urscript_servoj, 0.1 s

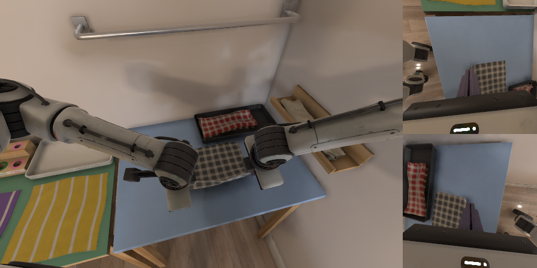R joints 102 22 -127 112 66 -63 -11, 459 -116 88, 33 -9 -94, -89 -36 -28, 2. L joints 81 28 -105 123 61 -92 32, 363 124 88, 22 19 -96, 89 35 28, 2. Torso joints 385. Base. Head 8 48. Camera 148 11 593, 66 9 -74, 14 -99 0
servoj([1.7752, 0.3764, -2.2106, 1.9536, 1.1553, -1.0930, -0.1989]) # right
rq_move(251) # right
servoj([1.4103, 0.4823, -1.8309, 2.1497, 1.0675, -1.6003, 0.5543]) # left
rq_move(251) # left
set_torso([0.385])
set_base([0.000, 0.000, 0.0000])
set_head([0.1403, 0.8390])

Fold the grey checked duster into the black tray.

servoj([1.7552, 0.3819, -2.2210, 1.9534, 1.1559, -1.0859, -0.2049]) # right
rq_move(255) # right
servoj([1.3831, 0.4738, -1.8416, 2.1488, 1.0515, -1.5864, 0.5697]) # left
rq_move(255) # left
set_base([0.000, 0.000, 0.0001])
